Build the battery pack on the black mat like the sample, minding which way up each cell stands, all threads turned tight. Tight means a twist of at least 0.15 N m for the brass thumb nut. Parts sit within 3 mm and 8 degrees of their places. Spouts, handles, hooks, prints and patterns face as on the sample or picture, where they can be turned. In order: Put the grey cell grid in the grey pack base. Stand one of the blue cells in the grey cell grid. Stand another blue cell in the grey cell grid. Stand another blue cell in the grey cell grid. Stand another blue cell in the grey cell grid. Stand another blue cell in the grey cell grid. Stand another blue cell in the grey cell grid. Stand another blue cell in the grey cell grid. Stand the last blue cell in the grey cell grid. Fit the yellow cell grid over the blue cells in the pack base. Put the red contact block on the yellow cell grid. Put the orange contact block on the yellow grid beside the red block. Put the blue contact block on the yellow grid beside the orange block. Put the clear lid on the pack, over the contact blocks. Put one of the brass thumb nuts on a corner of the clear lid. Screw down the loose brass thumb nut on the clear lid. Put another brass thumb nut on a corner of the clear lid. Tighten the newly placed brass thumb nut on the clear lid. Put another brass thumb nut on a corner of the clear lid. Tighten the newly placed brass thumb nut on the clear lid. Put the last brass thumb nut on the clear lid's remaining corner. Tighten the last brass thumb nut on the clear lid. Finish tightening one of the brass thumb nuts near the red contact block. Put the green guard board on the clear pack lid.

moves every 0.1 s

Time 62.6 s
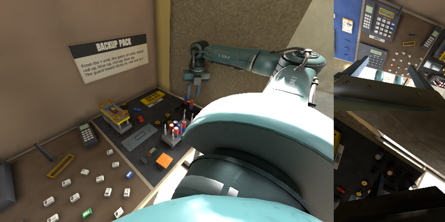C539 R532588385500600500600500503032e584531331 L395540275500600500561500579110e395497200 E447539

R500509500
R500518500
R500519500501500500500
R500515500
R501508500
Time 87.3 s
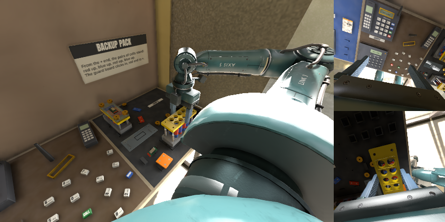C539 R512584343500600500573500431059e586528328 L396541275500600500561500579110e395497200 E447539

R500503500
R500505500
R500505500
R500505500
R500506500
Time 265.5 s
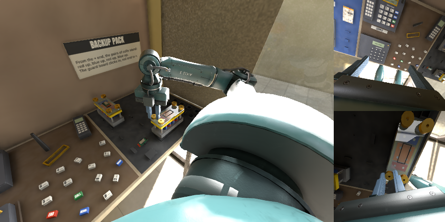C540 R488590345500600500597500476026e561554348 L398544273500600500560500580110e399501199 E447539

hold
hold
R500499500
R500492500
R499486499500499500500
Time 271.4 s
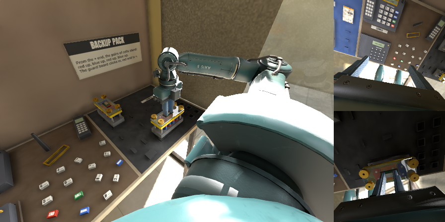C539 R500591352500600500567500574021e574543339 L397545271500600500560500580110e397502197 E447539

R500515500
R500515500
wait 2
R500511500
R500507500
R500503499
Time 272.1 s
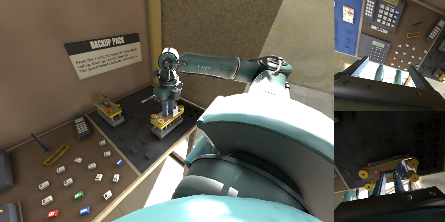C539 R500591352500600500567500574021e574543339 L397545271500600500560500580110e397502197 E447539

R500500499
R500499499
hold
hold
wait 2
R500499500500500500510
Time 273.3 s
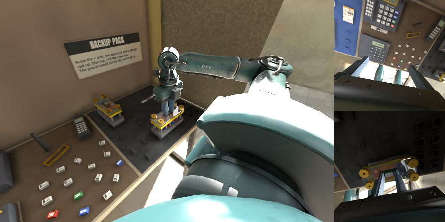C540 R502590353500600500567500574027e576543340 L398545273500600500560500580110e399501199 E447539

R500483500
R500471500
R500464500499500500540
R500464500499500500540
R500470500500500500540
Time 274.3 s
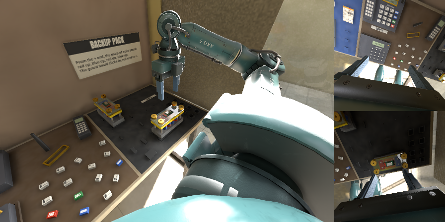C540 R502568353500600500567500574069e572540343 L398545273500600500560500580110e399501199 E447539

hold
hold
hold
hold
hold
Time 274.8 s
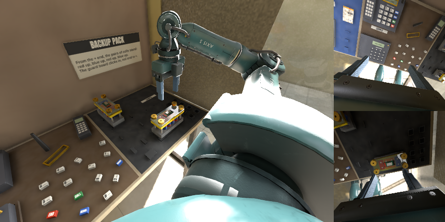C540 R502568353500600499567500574069e572540343 L398545273500600500560500580110e399501199 E447539

hold
hold
hold
hold
hold
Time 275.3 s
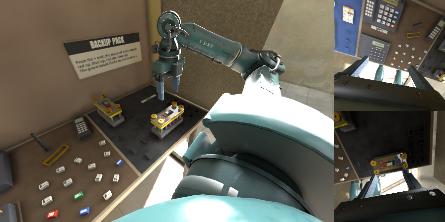C540 R502568353500600499567500574069e572540343 L398545273500600500560500580110e399501199 E447539

done
